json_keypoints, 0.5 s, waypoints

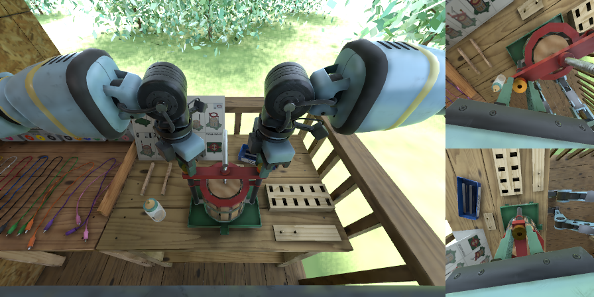R 443 -101 250, 0 0 -100, -99 -13 0, 27. L 444 91 251, 1 0 -100, -68 -73 0, 28. Base. Head 0 48. Camera 208 0 587, 67 0 -75, 0 -100 0
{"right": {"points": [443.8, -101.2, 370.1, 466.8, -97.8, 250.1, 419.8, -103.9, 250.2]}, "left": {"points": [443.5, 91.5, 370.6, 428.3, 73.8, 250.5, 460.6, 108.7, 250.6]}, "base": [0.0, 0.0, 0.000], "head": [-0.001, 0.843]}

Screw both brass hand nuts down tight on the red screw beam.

{"right": {"points": [443.1, -102.9, 370.2, 466.7, -84.8, 250.2, 418.0, -118.8, 250.2]}, "left": {"points": [443.6, 91.2, 370.7, 436.8, 62.7, 250.6, 452.2, 120.1, 250.8]}, "base": [0.1, 0.0, 0.000]}
